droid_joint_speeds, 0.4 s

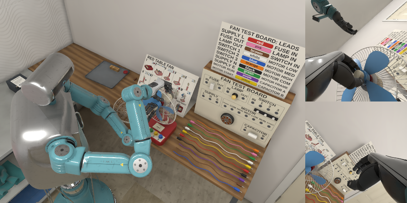R joints 87 27 -46 113 41 -90 32, 548 -87 469, 53 1 -85, 76 45 47, 34, tips 15 23 125, 21 71 125, 4 71 126. L joints 51 -4 -84 68 -81 -105 89, 545 23 266, 87 50 1, 1 -1 -100, 23, tips 16 -27 124, 21 -65 125, 4 -65 125. Torso joints 348. Base. Camera 173 -850 1281, 27 65 -71, 93 -36 2

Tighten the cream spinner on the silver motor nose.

[0.00, 0.00, 0.00, 0.00, 0.00, 0.00, 0.00, 0.65, 0.000, 0.000, 0.000, 0.000, 0.000, 0.000, 0.000, 0.000, 0.000, 0.02, 0.53, -0.04, 0.93, 0.39, 0.76, -1.65, 0.91, -0.003, -0.001, 0.002, 0.000, 0.000, 0.000, 0.000, 0.000, 0.000, 0.001, 0.000, 0.000, 0.000]
